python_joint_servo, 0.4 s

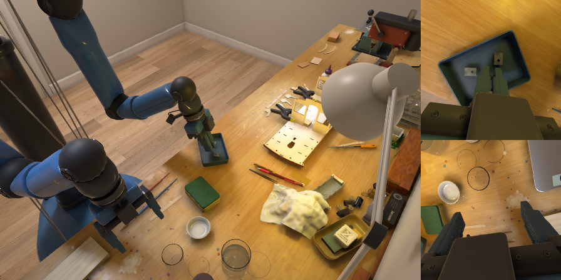R joints -20 36 94 0 -115 27, 615 -16 134, 25 9 -96, -9 -99 -12, 94. L joints 16 8 117 -1 -105 1, 506 342 33, 33 11 -94, 31 -95 0, 8. Torso joints 540. Camera 932 -117 709, -47 51 -72, 75 66 -2
right.servo_j([-0.358, 0.633, 1.636, 0.001, -1.999, 0.463])
right.gripper.move(0.094)
left.servo_j([0.282, 0.137, 2.047, -0.013, -1.833, 0.025])
left.gripper.move(0.008)
torso.move(0.540)

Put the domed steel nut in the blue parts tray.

left.servo_j([0.282, 0.123, 2.023, -0.016, -1.795, 0.033])
left.gripper.move(0.023)
